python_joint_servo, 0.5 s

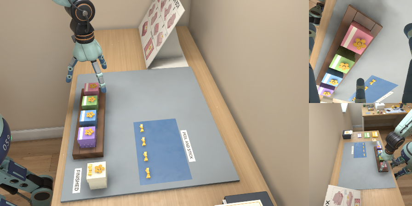R joints -18 16 120 -3 37 24, 382 124 115, 0 0 -100, 100 -7 0, 142, tips 0 -83 147, 70 41 147, -70 41 147. Torso joints 291. Base. Camera 442 -677 673, 15 74 -66, 98 -20 1
arm.servo_j([-0.306, 0.286, 2.091, -0.055, 0.647, 0.421])
arm.gripper.move(0.142)
arm.move_thumb(0.000, -0.083, 0.147)
arm.move_index(0.070, 0.041, 0.147)
arm.move_middle(-0.070, 0.041, 0.147)
torso.move(0.291)
base.move(0.000, 0.000, 0.000)

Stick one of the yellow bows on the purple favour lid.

arm.servo_j([-0.277, 0.202, 2.050, -0.043, 0.771, 0.380])
arm.gripper.move(0.122)
arm.move_thumb(0.000, -0.068, 0.147)
arm.move_index(0.060, 0.034, 0.147)
arm.move_middle(-0.059, 0.035, 0.147)
